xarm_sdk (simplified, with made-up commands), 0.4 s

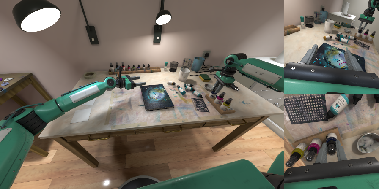R 545 -622 88, 0 0 -100, 97 -25 0, 22. L 684 -118 141, 27 -95 -17, -96 -28 2, 72. Base. Camera 138 -19 497, 74 -15 -66, -20 -98 0
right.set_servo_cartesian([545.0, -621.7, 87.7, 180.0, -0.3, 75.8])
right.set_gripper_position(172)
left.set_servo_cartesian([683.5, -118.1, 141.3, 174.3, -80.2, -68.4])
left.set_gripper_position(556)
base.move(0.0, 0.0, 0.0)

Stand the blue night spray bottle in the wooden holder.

right.set_servo_cartesian([545.3, -621.5, 87.2, 180.1, -0.3, 75.8])
right.set_gripper_position(311)
left.set_servo_cartesian([683.7, -118.1, 141.3, 174.2, -80.2, -68.3])
base.move(-0.2, -0.1, 0.0)
